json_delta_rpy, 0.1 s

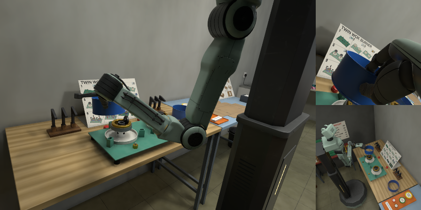R 459 240 241, 45 -26 -85, 74 -42 52, 3, tips 22 50 147, 29 74 149, 4 71 149, -13 48 80. Base. Camera -247 589 503, 70 -65 -30, -66 -75 10

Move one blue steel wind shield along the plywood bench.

{"arm": {"position": {"x": -2.4, "y": 22.4, "z": -3.1}, "grip": 0.00}}
